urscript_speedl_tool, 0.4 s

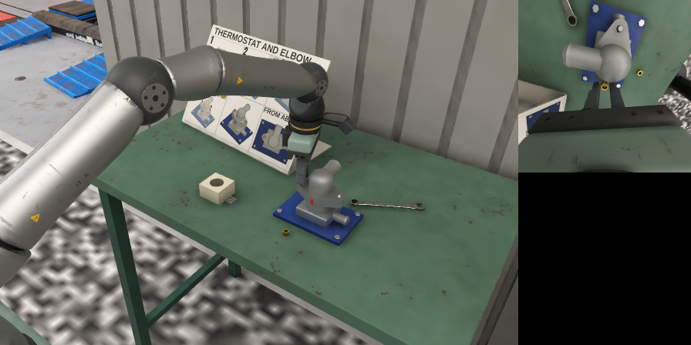R 95 608 865, 0 100 0, -30 0 -95, 18. Base. Camera 704, 0 57 82, 100 0 0

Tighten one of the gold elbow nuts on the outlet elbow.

speedl(in_tool([0.000, 0.002, 0.000, 0.00, 0.00, 0.50]), a=5)
rq_move(239)
set_base([0.000, 0.000, 0.000])
